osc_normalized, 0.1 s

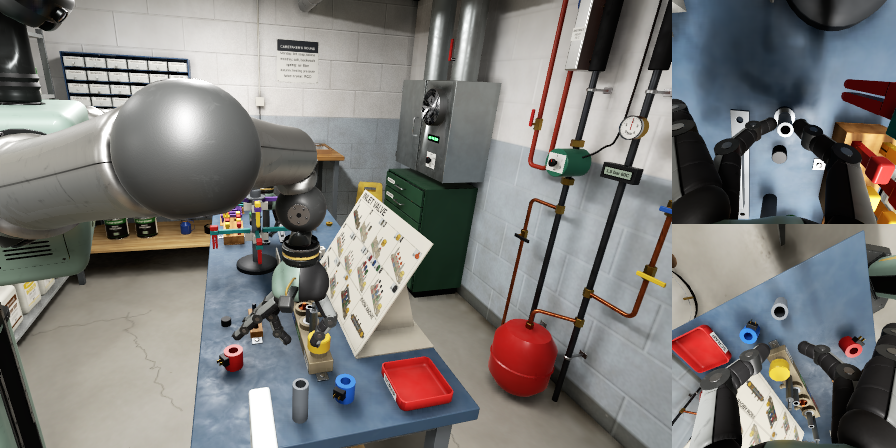R 425 -313 152, 1 0 -100, -84 54 -1, 32, tips 0 -26 145, 23 103 129, 0 24 147, -23 100 132. L 606 430 43, -4 -14 -99, -97 23 1, 18, tips 0 19 145, 23 -102 129, 0 -16 147, -23 -102 129. Base. Camera 204 -818 564, 45 82 -35, 88 -47 5

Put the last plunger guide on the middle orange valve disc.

[0.000, 0.000, 0.000, 0.000, 0.000, 0.000, 0.48, 0.000, 0.000, 0.000, 0.000, 0.000, 0.000, 0.000, 0.000, 0.000, 0.000, 0.000, 0.000, 0.002, 0.000, -0.006, 0.000, 0.000, 0.000, 0.95, 0.000, 0.066, 0.031, 0.000, -0.012, -0.019, 0.000, -0.109, 0.054, 0.000, -0.025, -0.025, 0.000, 0.000, 0.000]
